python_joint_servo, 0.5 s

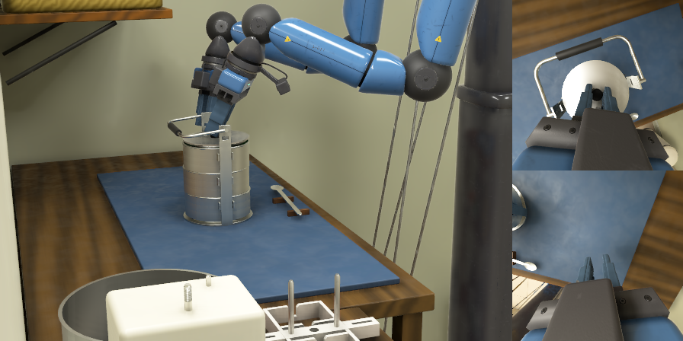R joints 21 -1 110 11 -98 -44, 450 -314 142, 24 11 -97, 42 -91 0, 20. L joints -27 7 107 1 -88 -3, 508 -7 193, 37 -21 -90, -50 -87 0, 21. Torso joints 843. Base. Camera 905 1519 523, -29 -92 -26, -95 30 -1
right.servo_j([0.371, -0.026, 1.917, 0.192, -1.704, -0.764])
right.gripper.move(0.020)
left.servo_j([-0.471, 0.121, 1.865, 0.020, -1.542, -0.050])
left.gripper.move(0.021)
torso.move(0.843)
base.move(0.000, 0.000, 0.000)

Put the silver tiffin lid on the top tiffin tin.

left.servo_j([-0.469, 0.118, 1.855, 0.021, -1.528, -0.052])
left.gripper.move(0.036)
